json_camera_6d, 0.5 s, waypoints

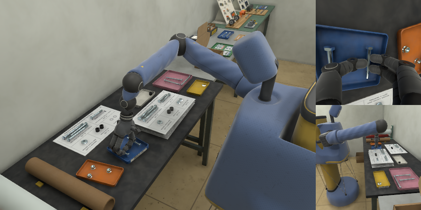R -171 228 1241, -14 92 36, -60 21 -77, 3, tips 0 -13 158, 15 12 159, -15 12 160. Base. Camera 881, -2 -83 -55
{"arm": {"position": [-0.171, 0.228, 1.241], "rotation": [0.787, 0.326, -0.524, -0.601, 0.214, -0.770], "gripper": 0.003, "thumb": [0.000, -0.013, 0.158], "index": [0.015, 0.012, 0.159], "middle": [-0.015, 0.012, 0.160]}, "base": [0.000, 0.000, 0.000]}

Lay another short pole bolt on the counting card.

{"arm": {"position": [-0.174, 0.204, 1.232], "rotation": [0.816, 0.312, -0.487, -0.563, 0.234, -0.793], "gripper": 0.000, "thumb": [0.000, -0.008, 0.155], "index": [0.015, 0.008, 0.157], "middle": [-0.015, 0.007, 0.158]}, "base": [0.000, 0.000, 0.000]}
